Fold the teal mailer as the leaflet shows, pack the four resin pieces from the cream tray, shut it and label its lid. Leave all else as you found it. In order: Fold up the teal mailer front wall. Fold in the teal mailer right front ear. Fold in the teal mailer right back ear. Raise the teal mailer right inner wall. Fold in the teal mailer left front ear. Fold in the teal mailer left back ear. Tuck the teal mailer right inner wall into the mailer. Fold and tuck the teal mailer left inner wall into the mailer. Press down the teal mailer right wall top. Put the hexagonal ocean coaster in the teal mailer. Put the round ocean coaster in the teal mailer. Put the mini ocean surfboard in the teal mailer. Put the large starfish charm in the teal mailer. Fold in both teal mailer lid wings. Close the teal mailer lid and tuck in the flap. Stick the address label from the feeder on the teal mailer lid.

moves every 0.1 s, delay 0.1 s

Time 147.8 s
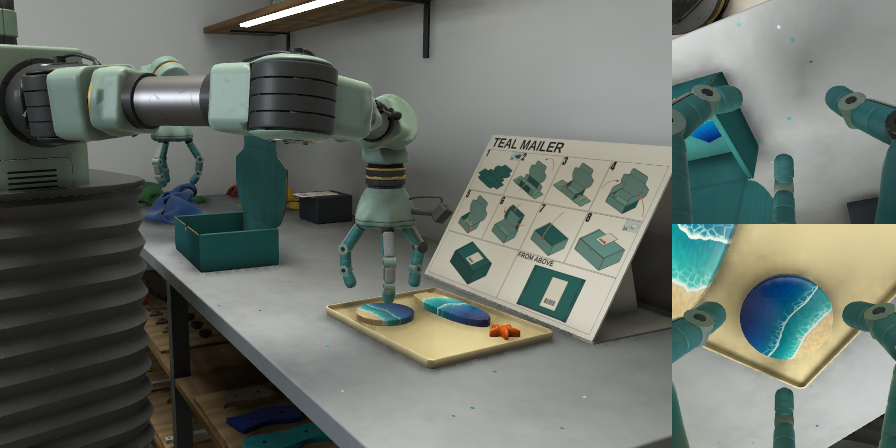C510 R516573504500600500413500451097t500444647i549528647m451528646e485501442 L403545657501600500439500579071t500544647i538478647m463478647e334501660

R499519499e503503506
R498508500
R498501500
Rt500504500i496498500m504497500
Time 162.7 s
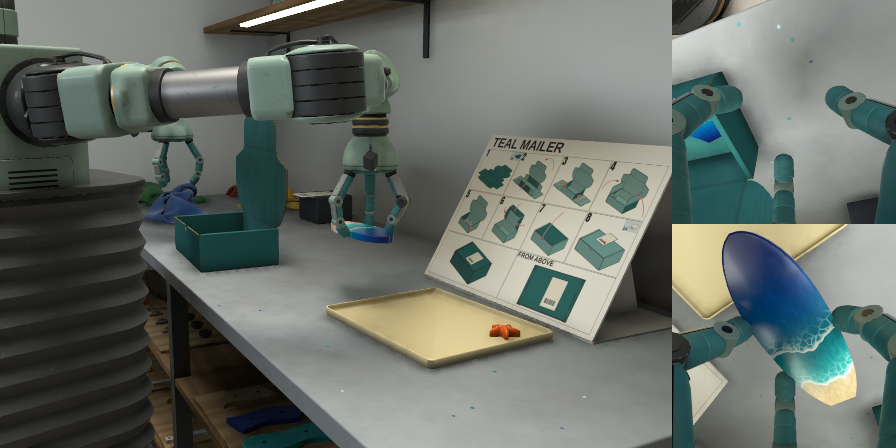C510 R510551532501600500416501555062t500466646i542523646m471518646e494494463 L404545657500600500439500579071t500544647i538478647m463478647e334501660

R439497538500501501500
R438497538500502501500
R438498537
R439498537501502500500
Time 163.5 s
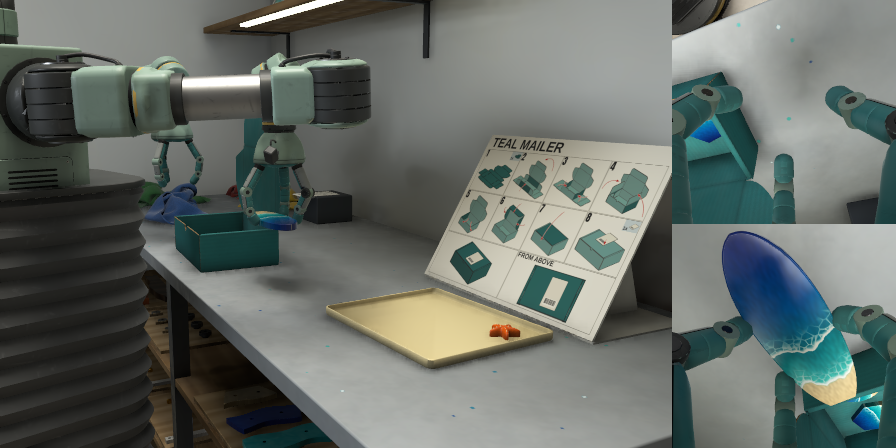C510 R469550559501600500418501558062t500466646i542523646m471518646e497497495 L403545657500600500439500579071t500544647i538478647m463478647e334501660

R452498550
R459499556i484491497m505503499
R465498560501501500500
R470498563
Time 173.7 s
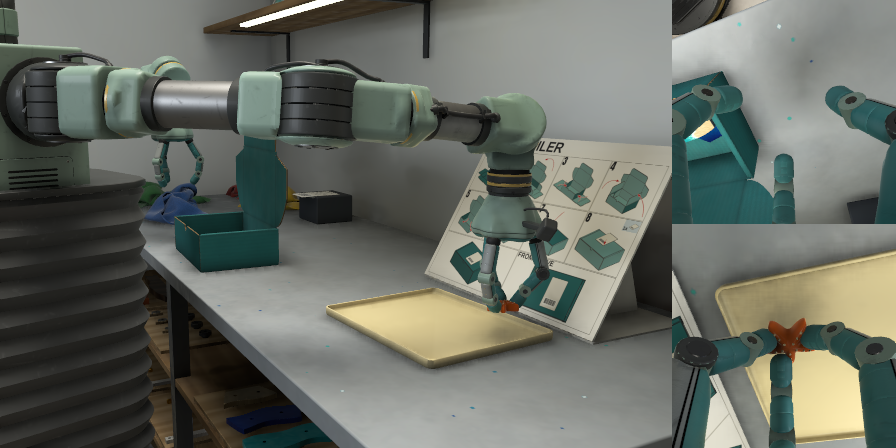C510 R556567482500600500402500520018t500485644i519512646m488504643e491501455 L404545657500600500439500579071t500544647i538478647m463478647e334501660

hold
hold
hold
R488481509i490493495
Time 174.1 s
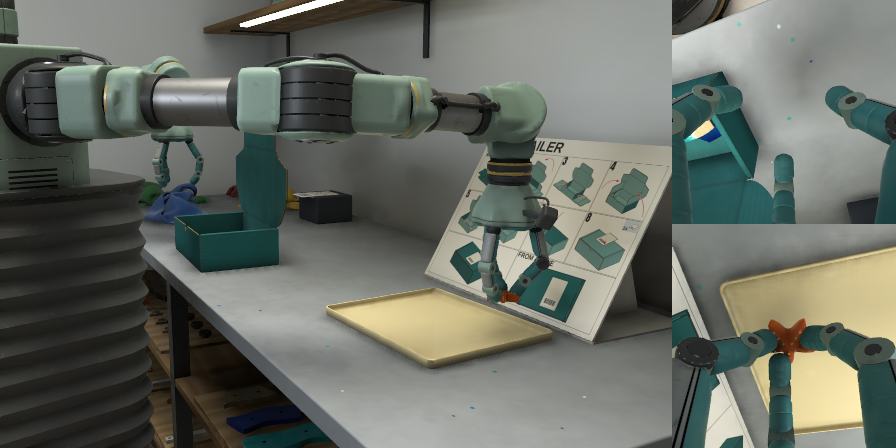C510 R556565482500600500402500520015t500487644i517511646m487503643e491500455 L404545657500600500439500579071t500544647i538478647m463478647e334501660

R476465519
R462457531
R453463537500499500500
R448476542e495489491
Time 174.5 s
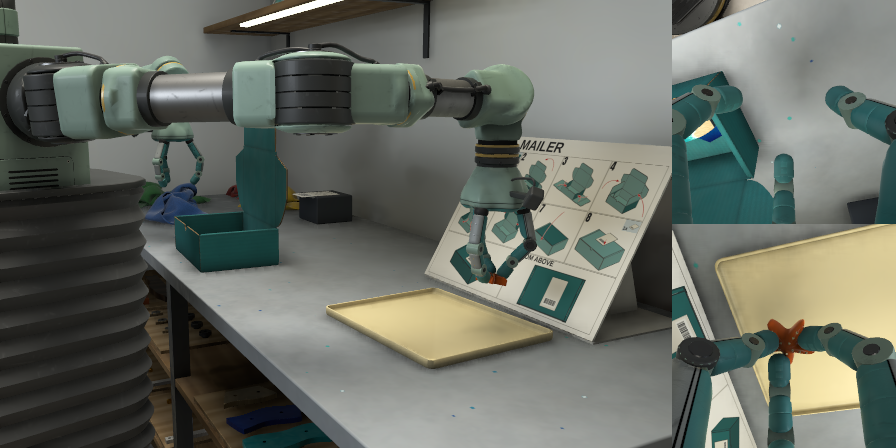C510 R549555488500600500402500520015t500487644i517511646m487503643e489496449 L404545657500600500439500579071t500544647i538478647m463478647e334501660

R445486545500498500500
R444494546
R443496547
R442498546500499501500
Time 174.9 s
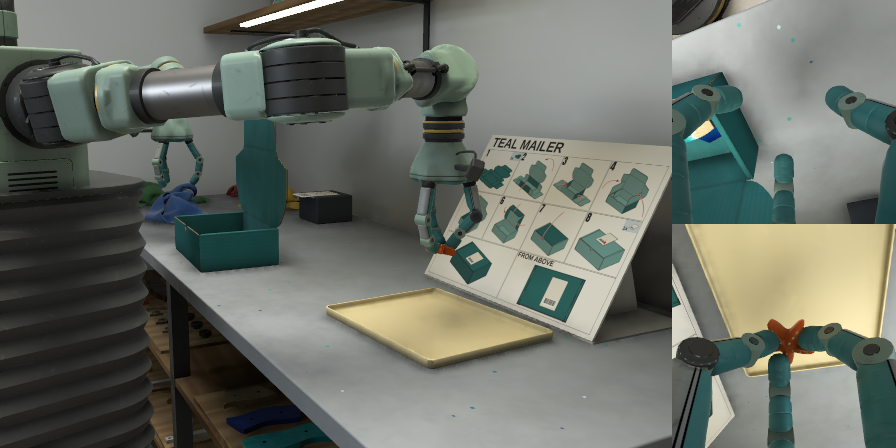C510 R535551501501600500402501518015t500487644i517511646m487503643e488494447 L403545657500600500439500579071t500544647i538478647m463478647e334502660

R442498546
R442498546500498501500
R443498547
R443498547501498501500
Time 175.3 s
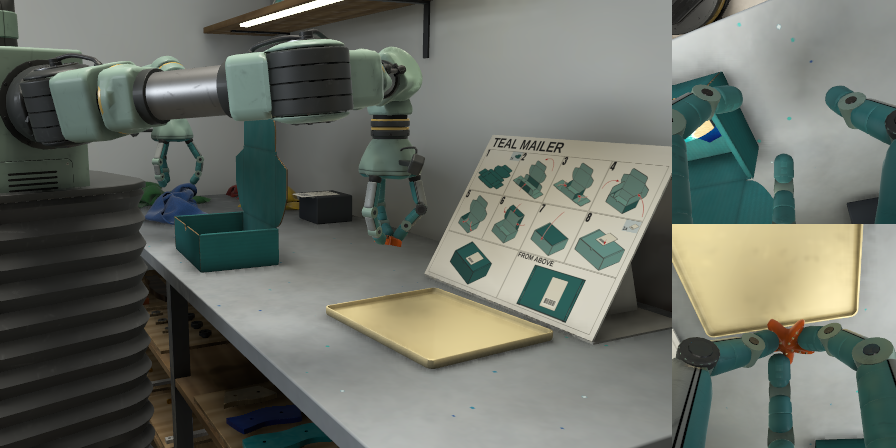C510 R514551518501600499401501517015t500487644i517511646m487503643e490494453 L404545657500600500439500579071t500544647i538478647m463478647e334502660

R443498546
R443498546501498500500
R443498546
R443498546500498500500
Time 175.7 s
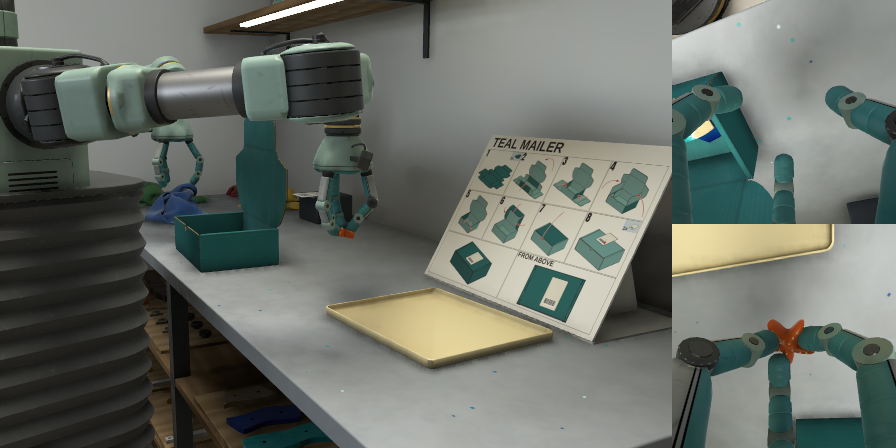C510 R496551533500600500401501515015t500487644i517511645m487503643e494494464 L404545657500600500439500579071t500544647i538478647m463478647e334502660

R443498546i491493496
R443498546
R443498546500499501500
R444498547501498501500
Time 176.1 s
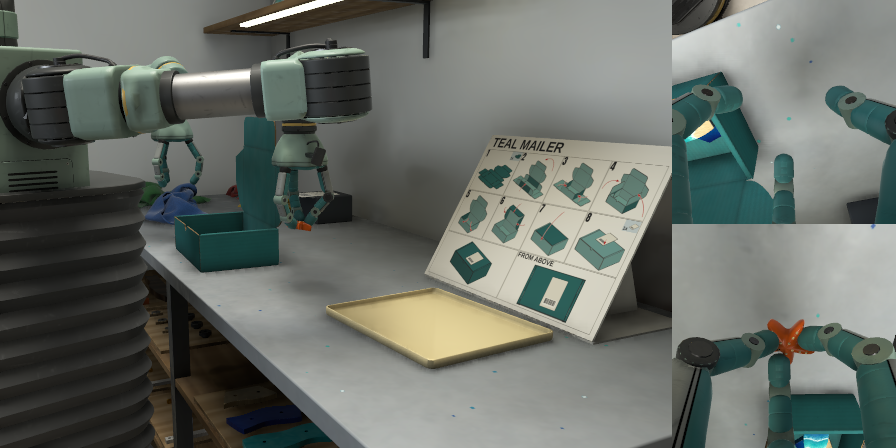C510 R481550546501600499401501514015t500487644i517511646m487503643e497494478 L403545657500600500439500579071t500544647i538478647m463478647e334502660

R446498548
R450498551
R455498555500499500500
R460499559
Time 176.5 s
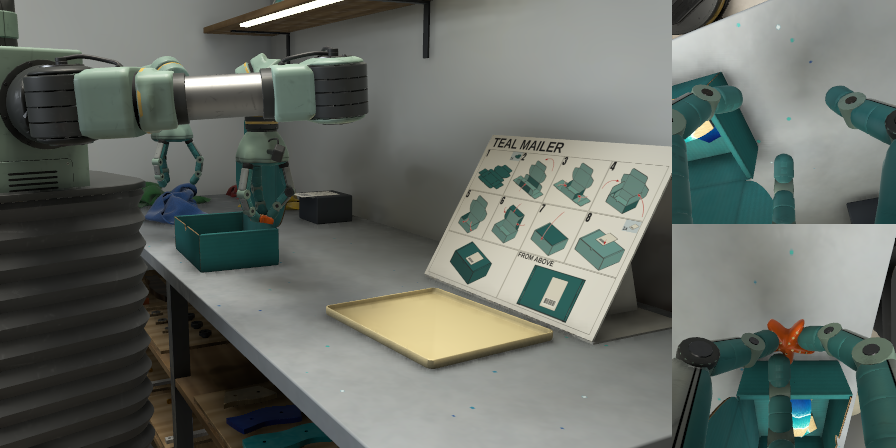C510 R464550562500600500401500512015t500487644i517511646m487503643e496495500 L403545657500600500439500579071t500544647i538478647m463478647e334502660

R465499563
R468499564
R470499565
R470499564
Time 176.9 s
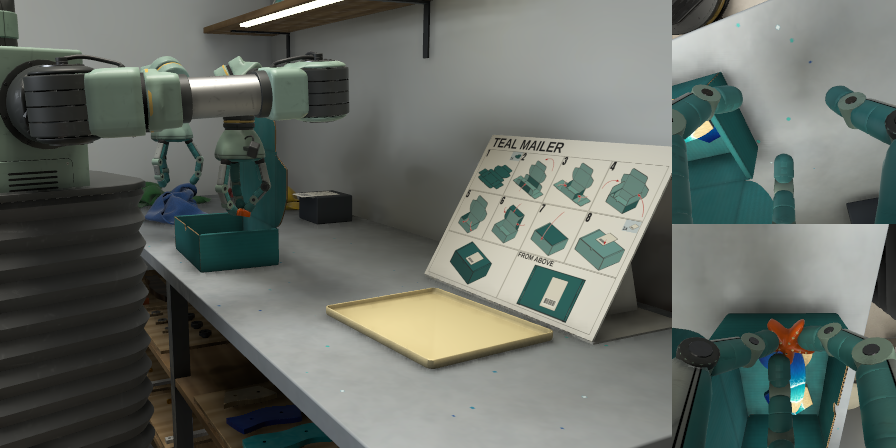C510 R450550585500600499401500511015t500487644i517511646m487503643e487495529 L403545657501600500439500579071t500544647i538478647m463478647e334502660

R471500564
R471504563
R473512560
R479531545
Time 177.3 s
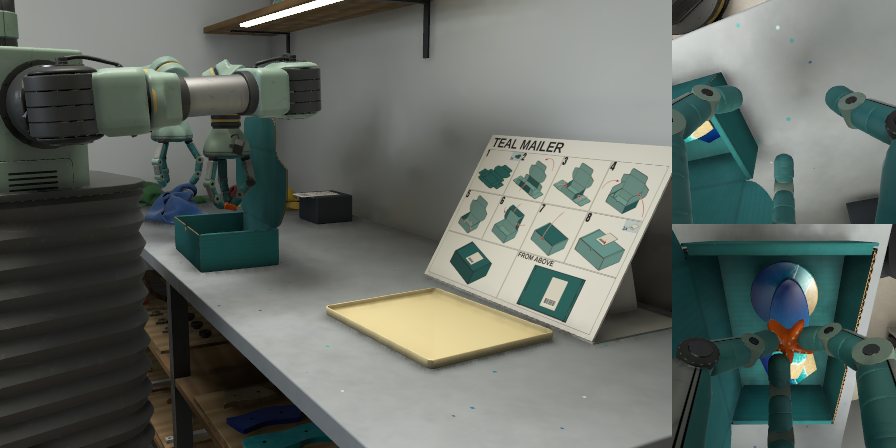C510 R442550603500600499401500511015t500487644i517511646m487503643e478495543 L403545657501600500439500579071t500544647i538478647m463478647e334502660

R487547527i491492495
R495553511
R499547502
R500535499
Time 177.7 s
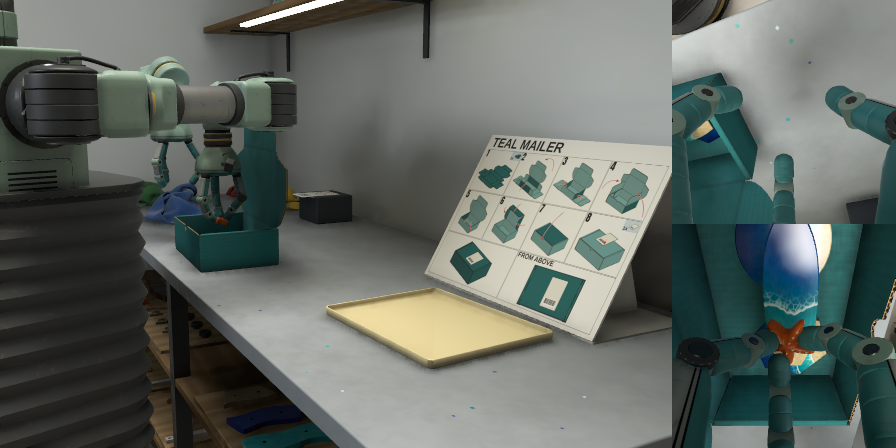C510 R437565616500600499401500512015t500487644i517511646m487503643e469505553 L403545657501600500439500579071t500544647i538478647m463478647e335502660

R499524498
R499513498
Rm505502498
hold
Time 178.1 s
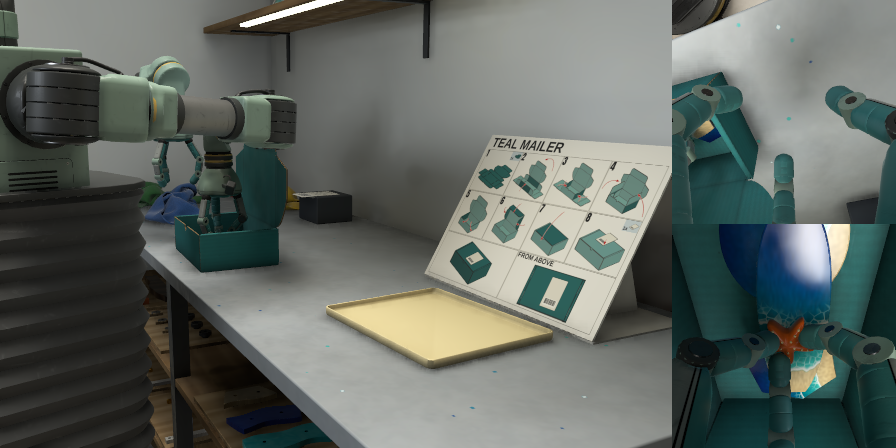C510 R437572616500600500401500512015t500487643i518511646m488503642e469509553 L403545657501600500439500579071t500544647i538478647m463478647e334502660

hold
Rt500502499i492495496m503502499
Rt500501500i497498499m501500500
Rt500499500i501500500m499500500
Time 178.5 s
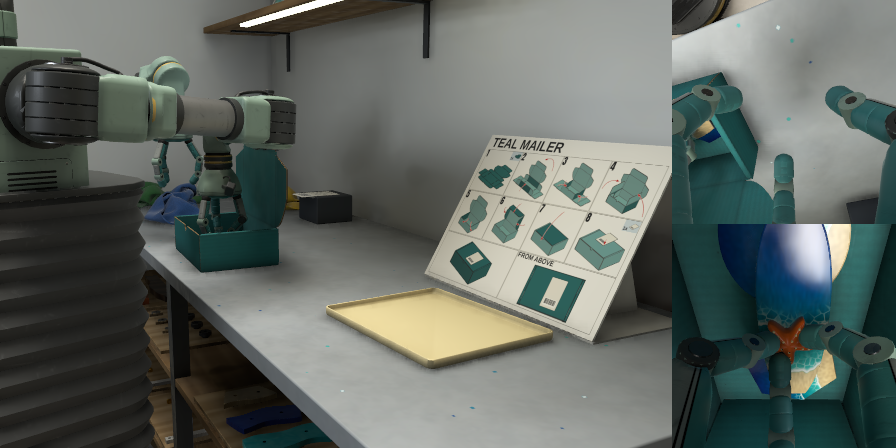C510 R437572616500600500401500511015t500488643i519512646m488503642e469509553 L403545657501600500439500579071t500544647i538478647m463478647e335502660

R500503498t500497500i502501500m498501500
Rt500496501i503501500m497502501
Rt500494501i504501500m496503501
Rt500481503i511506500m485511503
Rt500473503i517509501m478517504
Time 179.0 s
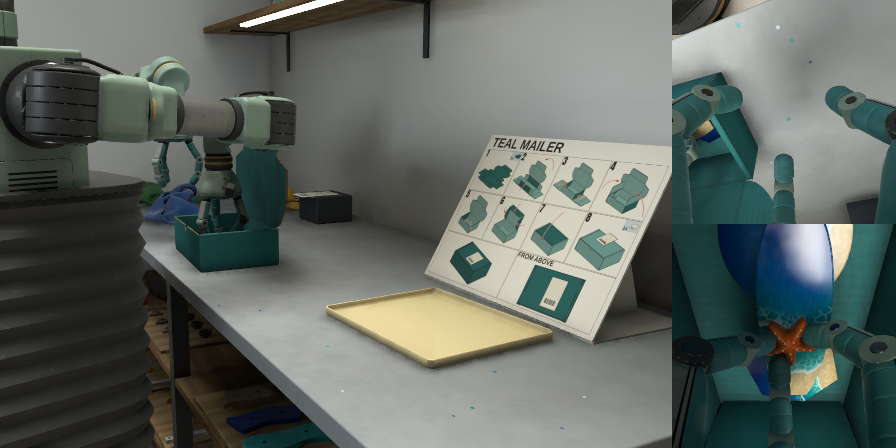C510 R437573616500600500401500511022t500483643i521513645m485505642e469509553 L403545657501600500439500579071t500544647i538478647m463478647e335502660

Rt500480502i519510501m484513503
Rt500492501i518510501m491507502
R500499498i514507501m495504502
R500493498m495504502
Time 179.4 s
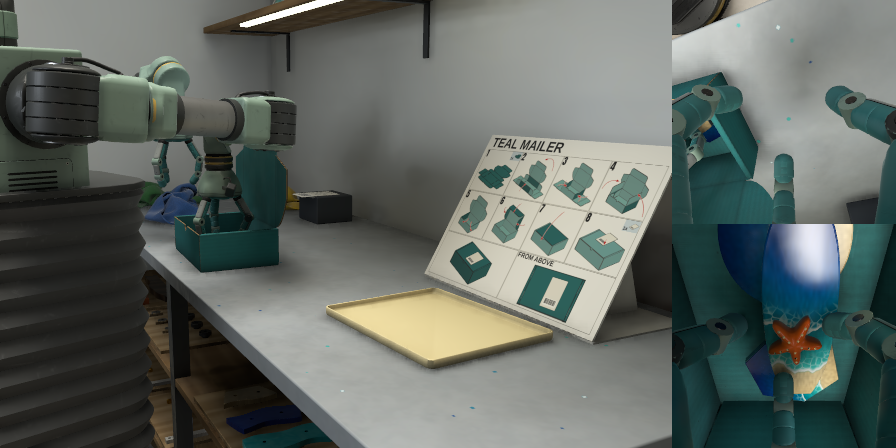C510 R437573616500600500401500511064t500461646i539522646m469517645e469509553 L403545657501600500439500579071t500544647i538478647m463478647e334502660

R500483498t500501500
R500463497i495498501m496503501
R500446494i490495500m501500500
R502441480i490495500m502499499
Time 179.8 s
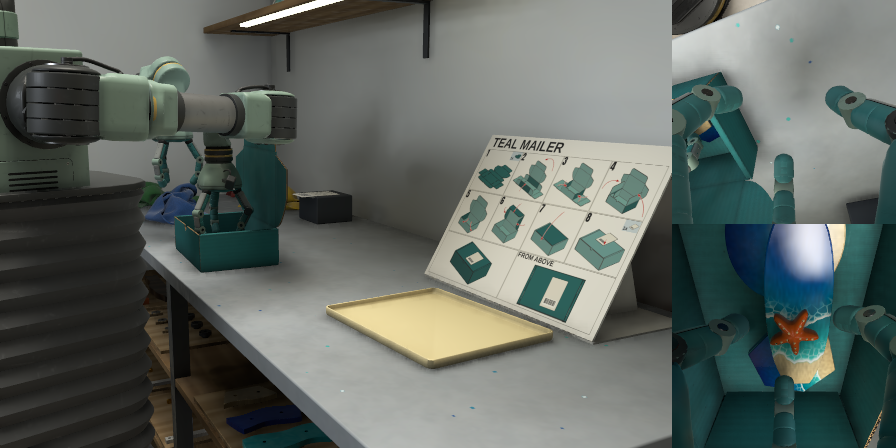C510 R437567616500600500401500511069t500462646i541524647m465521647e469506553 L403545657501600500439500579071t500544647i538478647m463478647e334502660

R504447463500501500500
R508462446500507500500m501499500
R509474435500514501500
R510483429500522501500
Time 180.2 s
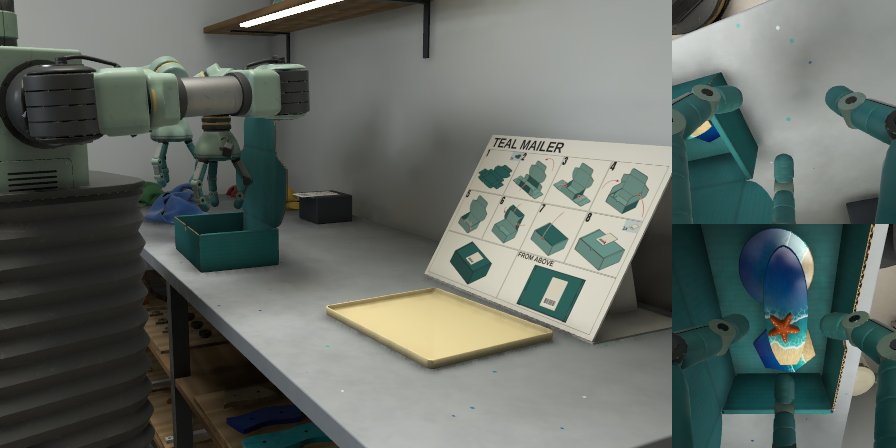C510 R438551605501600500401501515061t500462646i534520646m467520647e475495547 L403545657501600500439500579071t500544647i538478647m463478647e334502660

R510486427500527501500t500495500i504502500m496502500
R510488427499530500500t500494500m495502500
R509489431499529500500i504502500
R506492449499521500500
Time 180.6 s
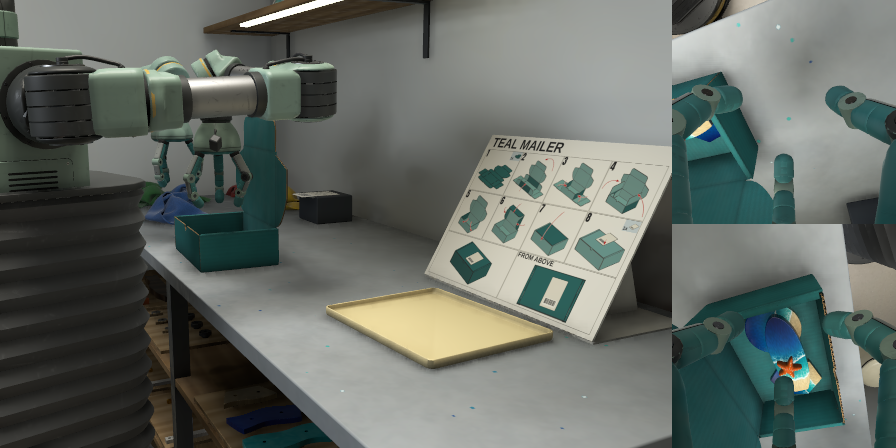C510 R442546579500600501411500546070t500457646i537521646m463521647e488496527 L403545657501600500439500579071t500544647i538478647m463478647e334502660

R503495471499512500500m499501500
R501498488
R500499497
hold
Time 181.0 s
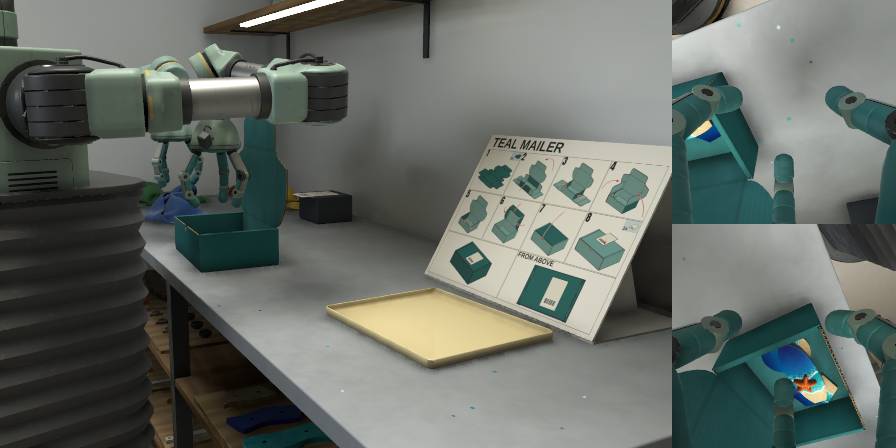C510 R443545572500600500416500555071t500456646i538522646m462522647e490496522 L403545657501600500439500579071t500544647i538478647m463478647e334502660

hold
hold
hold
R501499497
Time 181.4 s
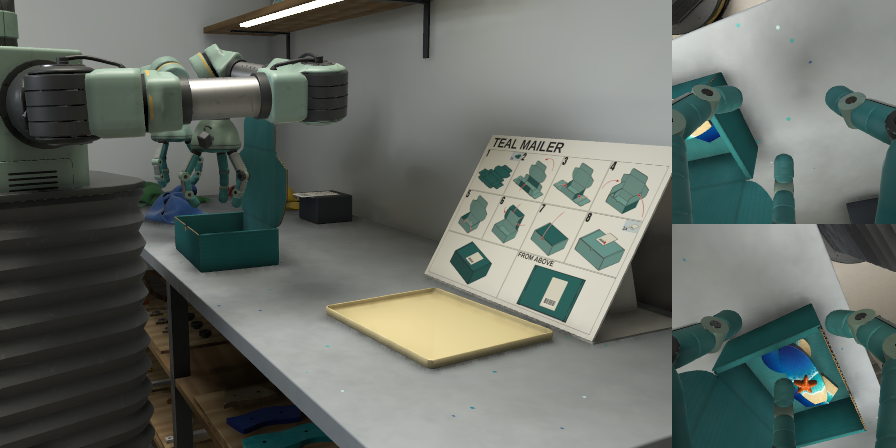C510 R443545572500600500416500555071t500456646i538522646m462522647e490496522 L403545657501600500439500579071t500544647i538478647m463478647e334502660

R501499497
hold
R500499497
hold
hold
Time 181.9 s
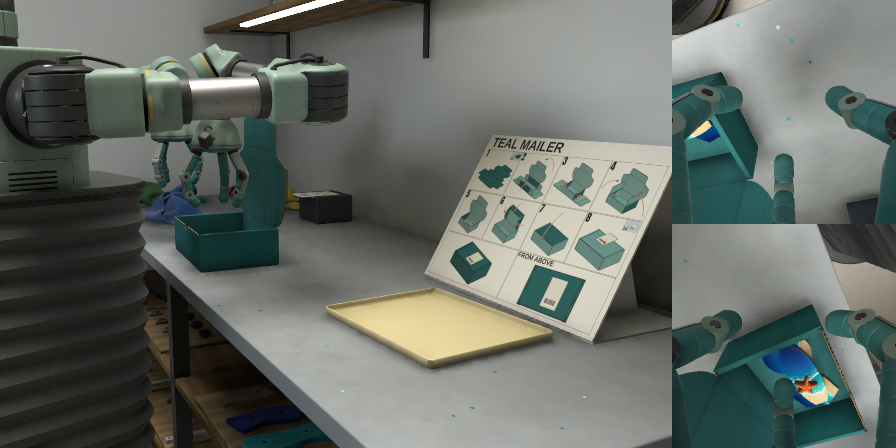C510 R443545572500600500416500555071t500456646i538522646m462522647e490496521 L403545657501600500439500579071t500544647i538478647m463478647e334502660

hold
B500501499
B498508494
B495519486
B491531477
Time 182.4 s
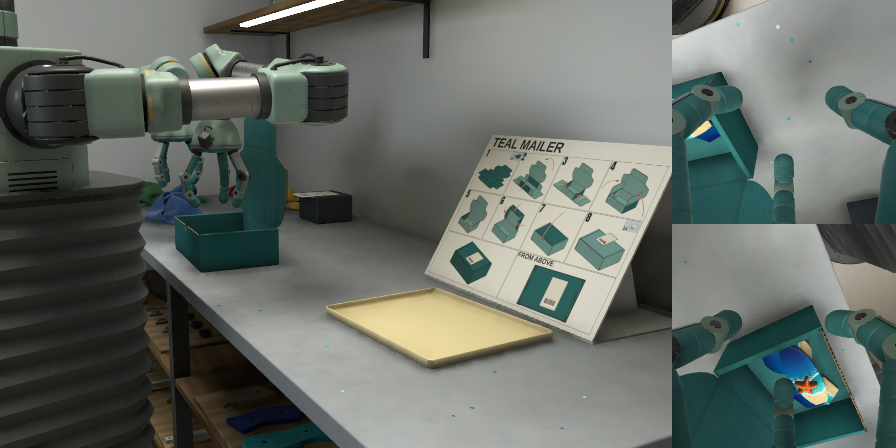C510 R443545571500600500417500555071t500456646i538522646m462522647e490496521 L404545657500600500439500579071t500544647i538478647m463478647e334502660

B489542470
B487552463
B485559458
B484562454
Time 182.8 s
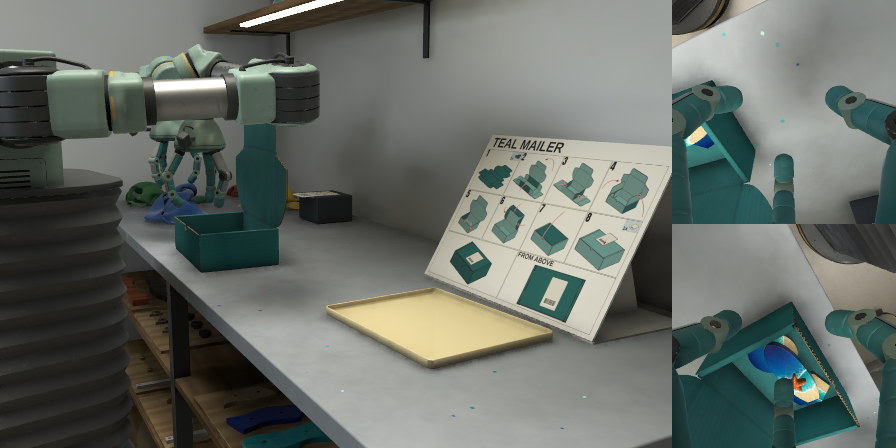C510 R433545574500600500421500562071t500456646i538522646m462522647e476496521 L401545662501600500446500584071t500544647i538478647m463478647e332502672

B484563453
B485562454
B486559457
B487552462
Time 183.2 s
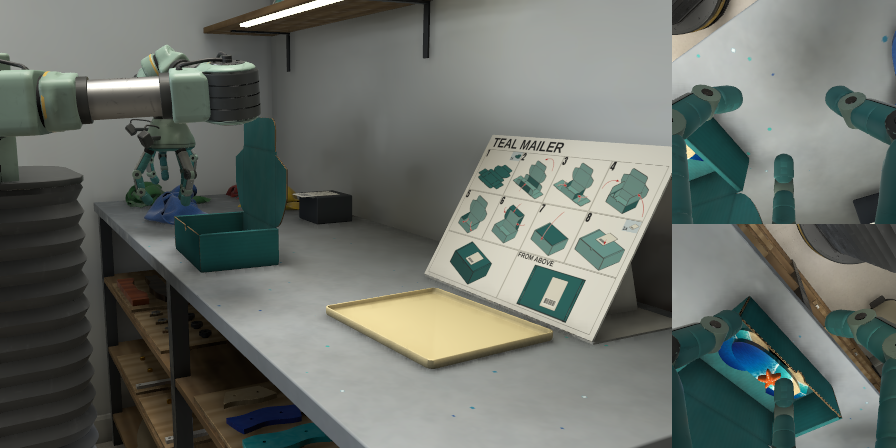C510 R418545580500600500430501571071t500456646i538522646m462522647e454496521 L397545672501600500457500590071t500544647i538478647m462478647e331502689

B489543469
B491533476
B494521485
hold
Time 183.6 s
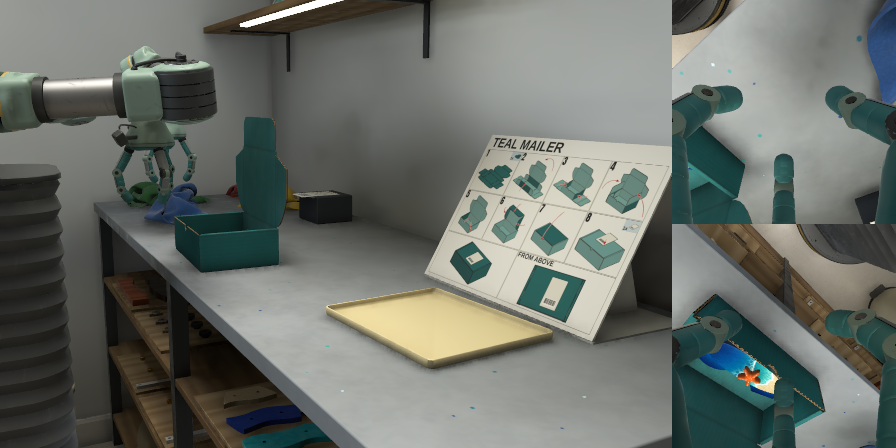C510 R408545586500600499437501578071t500456646i538522646m462522647e438496523 L395545680501600500465501594071t500544647i538478647m463478647e331502702

hold
hold
hold
hold
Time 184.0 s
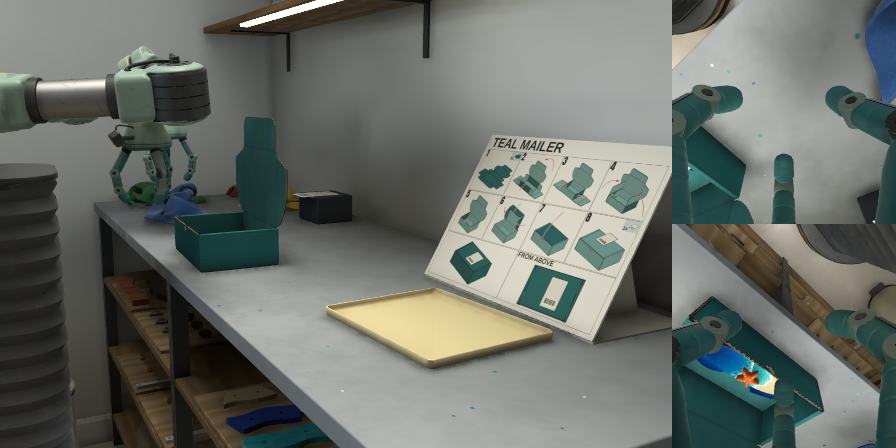C510 R407545585500600500438500578072t500456646i538522646m462522647e436496523 L396545679500600500467500594071t500544647i538478647m462478647e332502704

hold
hold
hold
hold
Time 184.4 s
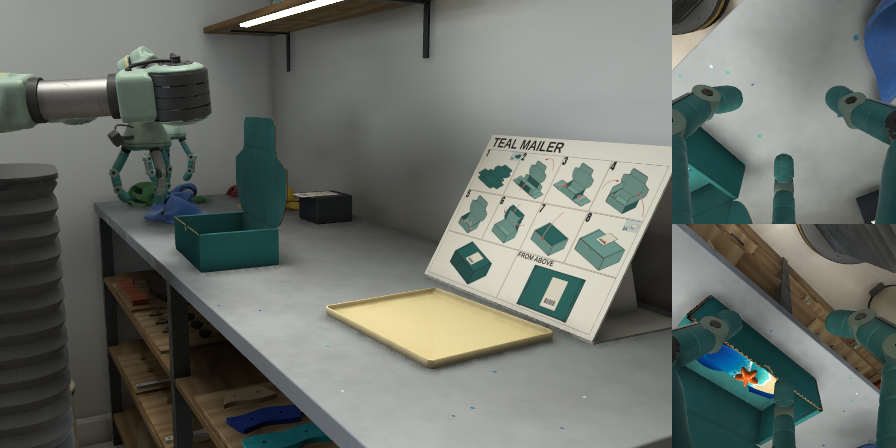C510 R407545586500600499438501578072t500456646i538522646m462522647e436496524 L395545680501600500466500594071t500544647i538478647m462478647e331502704

hold
hold
hold
R502497497501498499500 L501498498500502499500
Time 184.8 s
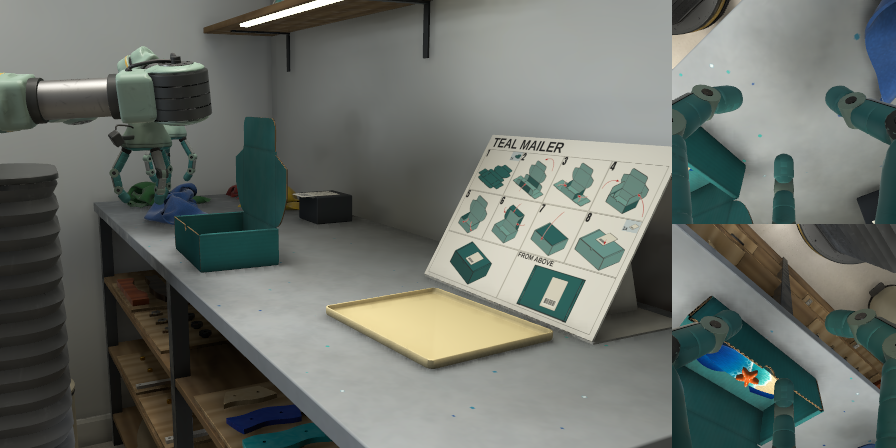C510 R407545586500600500438500578072t500456646i538522646m462522647e436496524 L396545680500600500466500594071t500544647i538478647m462478647e331502704

R517490488504489495500 L509493495502511494500
R534481477508478489500 L519487490503522488500
R548474468512469485500 L527482487505531483500
R553470464513465483500 L530479485506534481500
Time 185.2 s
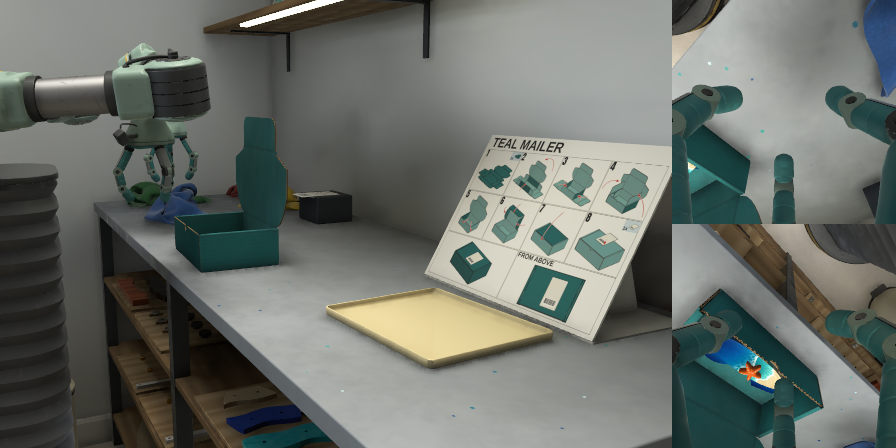C510 R413542583506600505428501569072t500456646i538522646m462522647e436492512 L399543679508600501479501598071t500544647i538478647m462478647e332501704

R555469464514464483500 L531479486506535480500
R555469465513464482500 L531480487505535481500
R556470465513464482500 L531481488505536481500
R556470465513464482500 L532481489505536481500
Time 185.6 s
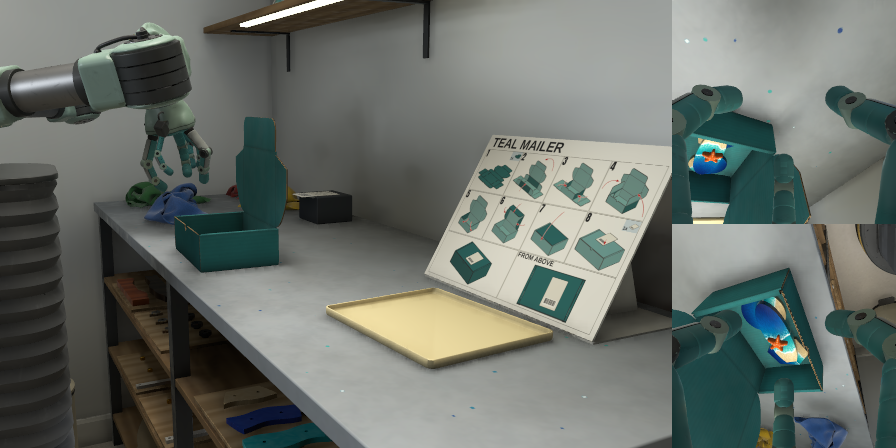C510 R431532572518595525407508536072t500456646i538522646m462522647e430489486 L410537674529596500518495598071t500544647i538478647m462478647e332501703

R558471468513464482500 L531481489505536480500
R559472474514464482500 L531481489505535480500
R561476491514463481500 L531480488505535480500
R560481510514463481500 L532481489505535480500
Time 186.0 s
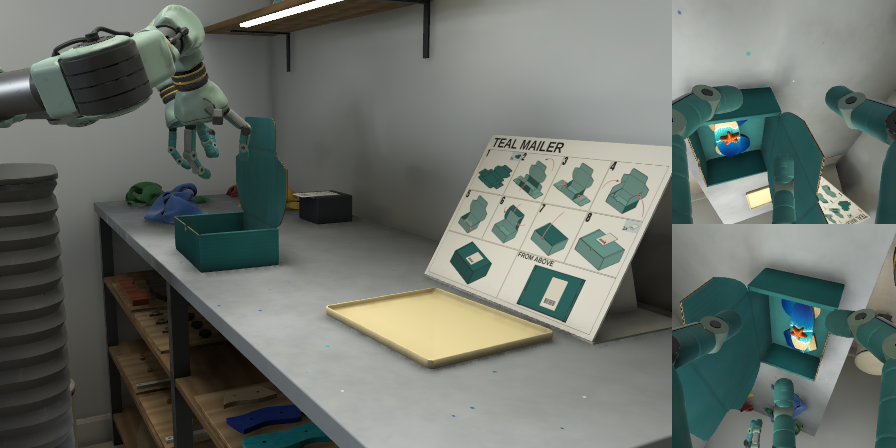C510 R448524564521587544402522504072t500456646i538522646m462522647e423492472 L420532671545589491549484586071t500544647i538478647m462478647e333503703

R557487530514464481500 L532481490505536480500
R552492543513464482500 L533481491505536480500
R549494550513464482500 L532482491505535480500
R544495550513466482500 L532481490505535479500
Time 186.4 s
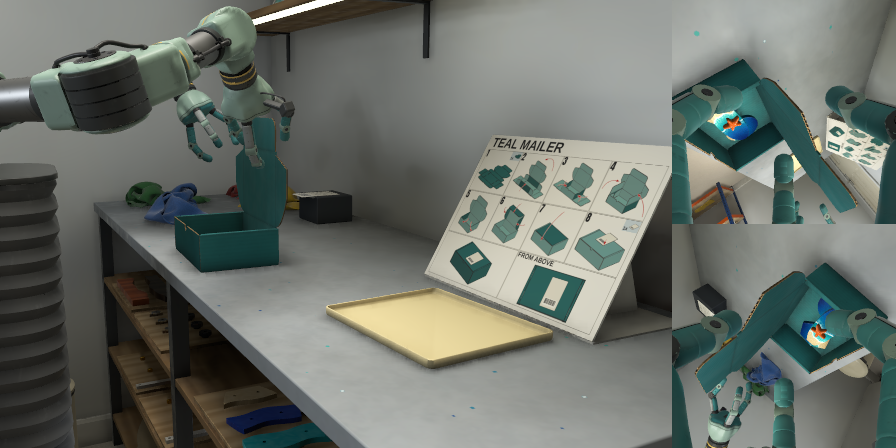C510 R467519570515575564414542471072t500456646i538522646m462522647e425497474 L431526667556579475573467559071t500544647i538478647m462478647e336506702

R531496537510475487500 L532481489505535479500
L531481489505534480500
R505498507503495496500 L522486492504525486500
L511490494
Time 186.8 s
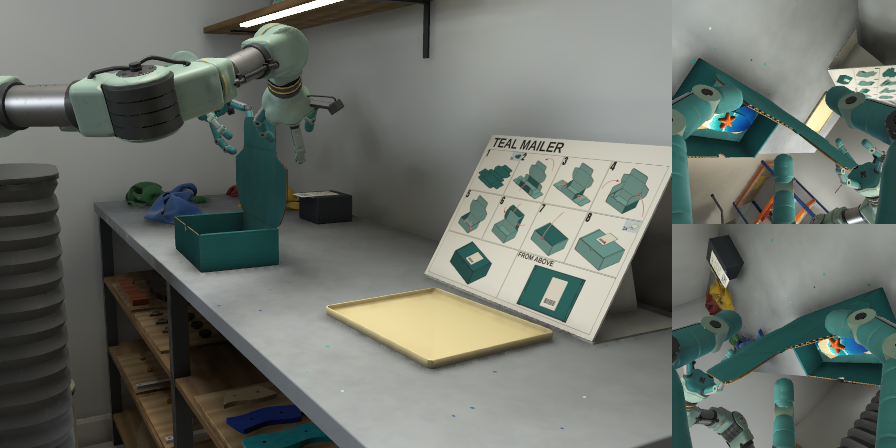C510 R478518584503565576434558453072t500456646i538522646m462522647e432500489 L443519663559567454580445523071t500544647i538478647m462478647e345507698

hold
hold
L499499500500500499500
L499499500
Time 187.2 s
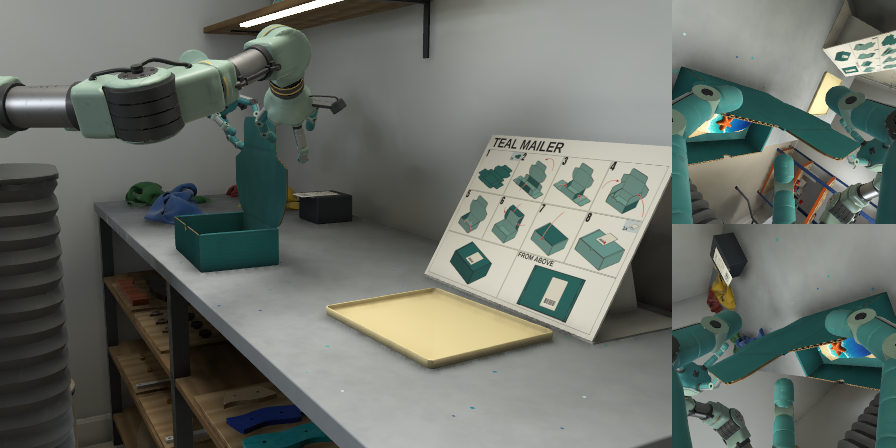C510 R479518584504565576435559453072t500456646i538522646m462522647e431501489 L445518662558565451579441515071t500544647i538478647m462478647e346507697

hold
hold
hold
R498498500
L498499499
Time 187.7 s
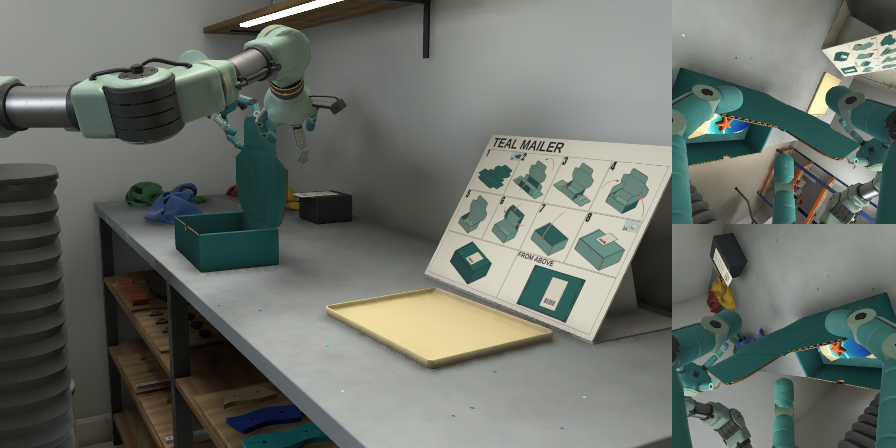C510 R479518584504565576435559453072t500456646i538522646m462522647e432501489 L445518662558565451579441516071t500544647i538478647m462478647e346507697

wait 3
R493506510 L502506490
R489514520 L507514480
R484522529 L510521471
R485523529499502501500 L511522470500498501500
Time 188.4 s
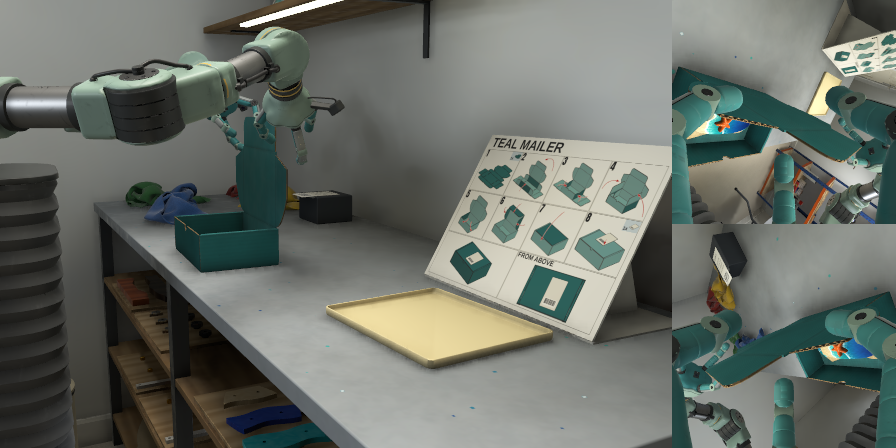C510 R477519587504565576435559453072t500456646i538522646m462522647e432502490 L446519660558565451579441516071t500544647i538478647m462478647e346508697

R488518519496511508500 L505517479497489508500
R492511506493521516500 L499512490494480516500
R493506496490526523500 L493507498490474523500
R492505492489527527500 L489505500487473527500
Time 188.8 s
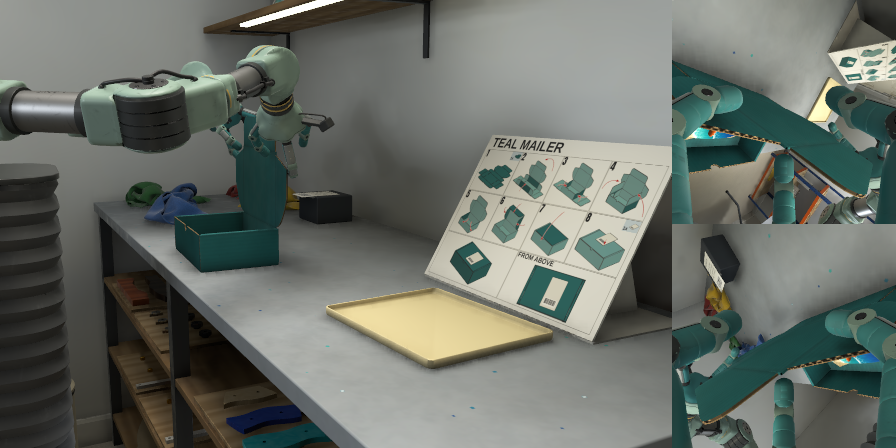C510 R474527594507569572423550460072t500456646i538521646m462522647e433503493 L448527652557569456582450528071t500544647i538478647m462478647e350510694

R492506492491524532500i500501500 L489506500483476528500
R492508493495522535500 L489508499478478528500
R491510495501520537500 L490510497472480524500i500498500
R490511496507519536500i500503500m501497499 L490511495468481519500i500496500
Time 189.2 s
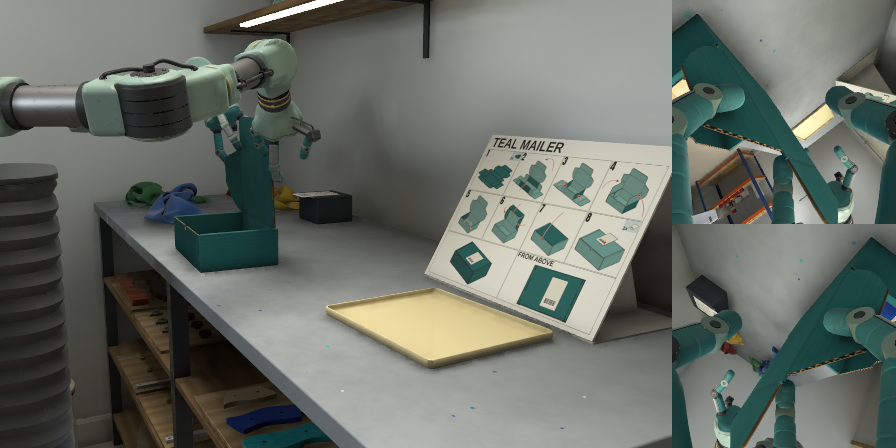C510 R472529591501576565405521477072t500456646i538520646m461524647e433501495 L445529653548576457582479553072t500544647i538481647m461476647e352508693

R488512498514518534500i501504500 L490512493465482513500m501503500
R488511499519518531500 L491511492465482507500i501495500
R489510501522517525500i501506501m501496500 L493510491467483502500m501504499
R490508502521515519500i502507501m501495500 L495508491472485498500i502493501
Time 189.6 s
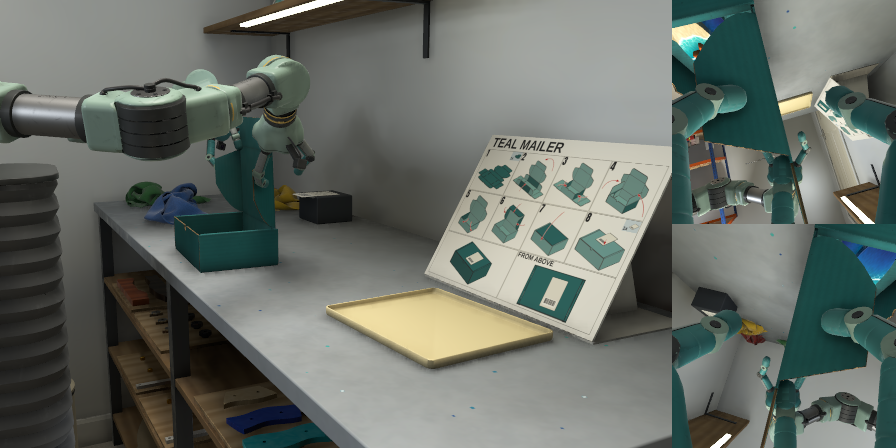C510 R468532591488566574401485497071t500456646i537518646m461524646e432509493 L442532651546566440570515570071t500544647i537481646m461476647e349517694

R493505502516510512500i502508501 L496505494481490497500
R495502501 L497502496489495497500i502494501
Lm500502500
Lm500501500
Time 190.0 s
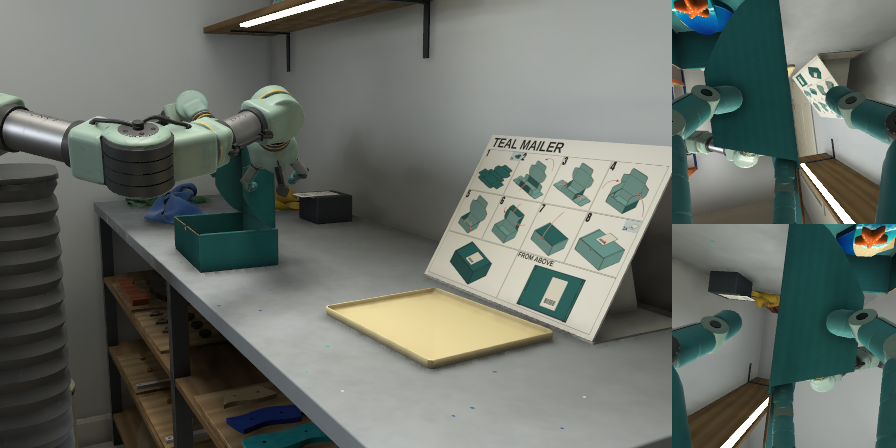C510 R466534592488548587406468505072t500456646i538523647m462521646e429520487 L441534648555548432561532573072t500544647i538477647m462479646e342530694

Rm500498500 Lm500499500
Lm500499501
Ri500502501m500499501
R498499501502502501500 L499499498498498499500i501498500
R497501502506504503500 L499501497494496497500
